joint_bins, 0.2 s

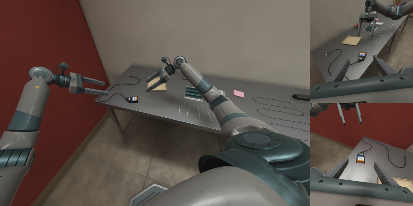R joints 43 48 -22 95 -87 77 -38, 685 -288 1005, 35 71 -61, 90 -45 -1, 101. L joints 61 16 -34 76 -92 84 -49, 727 -14 1049, 3 -83 -55, -100 -1 -5, 94. Torso joints 703. Camera 129 -41 1431, 62 -34 -70, -48 -88 0

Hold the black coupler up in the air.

134 115 116 112 120 130 115 201 142 116 120 99 128 136 118 181 128
